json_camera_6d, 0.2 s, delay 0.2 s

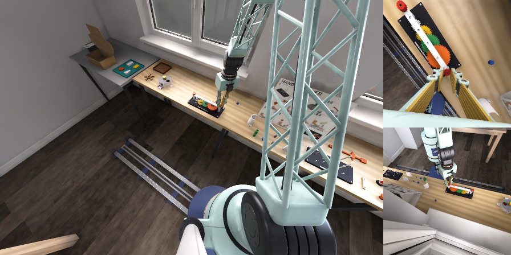R 215 -174 948, 0 54 84, 97 -21 13, 23. Base. Camera 804, 0 -54 -84
{"arm": {"position": [0.215, -0.174, 0.948], "rotation": [-0.250, -0.816, 0.521, 0.968, -0.211, 0.134], "gripper": 0.023}, "base": [0.000, 0.000, 0.000]}

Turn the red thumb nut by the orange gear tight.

{"arm": {"position": [0.215, -0.175, 0.948], "rotation": [-0.223, -0.820, 0.527, 0.975, -0.189, 0.119], "gripper": 0.017}, "base": [0.000, 0.000, 0.000]}
